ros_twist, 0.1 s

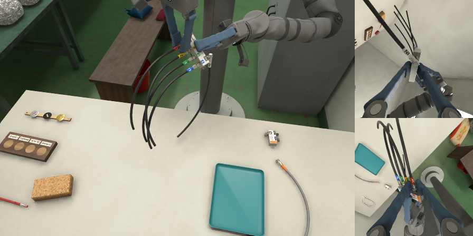R 653 -84 335, -6 4 -100, -64 -76 1, 10. L 632 -44 312, 72 -68 14, 35 53 77, 16. Camera 1228 13 753, -61 -13 -78, -16 99 -4

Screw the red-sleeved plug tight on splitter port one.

right_twist: {linear: {x: 0.000, y: 0.000, z: 0.000}, angular: {x: 0.00, y: 0.00, z: 0.00}}
right_gripper: {position: 0.007}
left_twist: {linear: {x: 0.000, y: 0.000, z: 0.000}, angular: {x: 0.00, y: 0.00, z: 0.00}}
left_gripper: {position: 0.000}
